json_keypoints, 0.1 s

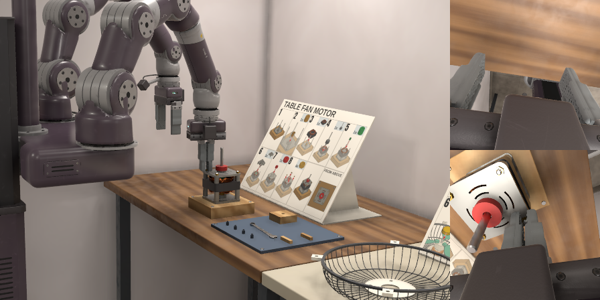R 412 30 109, 0 0 -100, -97 23 0, 7. L 422 290 173, 0 0 -100, 0 -100 0, 94. Base. Camera -441 -1586 493, 48 86 -18, 87 -49 2
{"right": {"points": [411.5, 30.0, 229.3, 424.8, 26.8, 109.3, 398.4, 33.0, 109.3]}, "left": {"points": [421.3, 290.7, 293.2, 421.8, 233.4, 173.3, 421.8, 347.4, 173.1]}, "base": [0.0, 0.0, 0.000]}

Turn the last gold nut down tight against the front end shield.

{"right": {"points": [412.5, 30.7, 229.7, 432.9, 25.6, 109.7, 392.0, 35.3, 109.7]}, "left": {"points": [421.5, 290.7, 293.1, 422.0, 233.6, 173.2, 421.9, 347.6, 173.0]}}
